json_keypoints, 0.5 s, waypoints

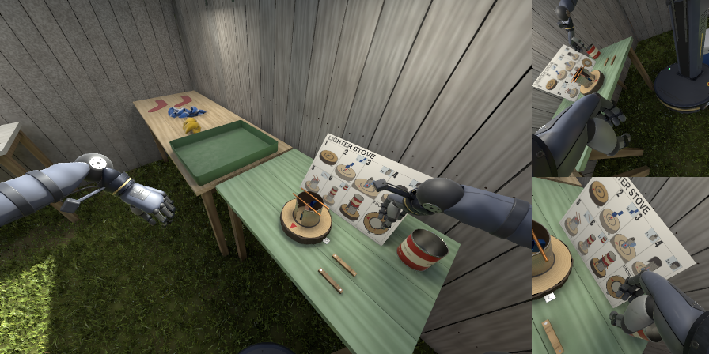R 434 -415 173, -10 9 -99, 86 -50 -13, 29, tips 16 26 124, 21 69 125, 4 71 125, -12 72 122, -28 74 109. L 490 297 178, 1 3 -100, 23 97 3, 23, tips 15 -28 124, 21 -66 125, 4 -66 125, -12 -67 122, -27 -69 110. Base. Camera 134 -8 651, 75 -7 -65, -9 -100 0
{"right": {"points": [445.0, -425.8, 292.1, 412.6, -402.8, 176.3, 454.5, -427.1, 170.0], "thumb": [15.7, 25.9, 123.7], "index": [20.7, 69.0, 125.1], "middle": [3.7, 70.6, 124.8], "ring": [-12.5, 72.2, 121.7], "little": [-27.8, 74.2, 109.5]}, "left": {"points": [489.2, 294.3, 298.1, 495.0, 318.6, 178.7, 485.2, 276.3, 177.5], "thumb": [14.9, -27.6, 124.0], "index": [21.3, -65.8, 125.1], "middle": [4.3, -66.1, 125.1], "ring": [-12.4, -66.6, 121.5], "little": [-27.4, -69.2, 109.7]}, "base": [0.0, 0.0, 0.000]}

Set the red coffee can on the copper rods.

{"right": {"points": [457.8, -576.0, 268.7, 405.7, -560.4, 158.4, 456.1, -575.7, 145.7], "thumb": [15.3, 22.7, 124.2], "index": [20.7, 71.7, 125.6], "middle": [3.7, 71.9, 125.3], "ring": [-12.5, 72.3, 121.7], "little": [-27.7, 74.0, 109.5]}, "left": {"points": [489.3, 294.3, 297.9, 495.2, 318.8, 178.6, 485.4, 276.4, 177.4], "thumb": [14.8, -27.7, 124.0], "index": [21.3, -65.9, 125.1], "middle": [4.3, -66.0, 125.1], "ring": [-12.4, -66.7, 121.5], "little": [-27.3, -68.9, 109.4]}}
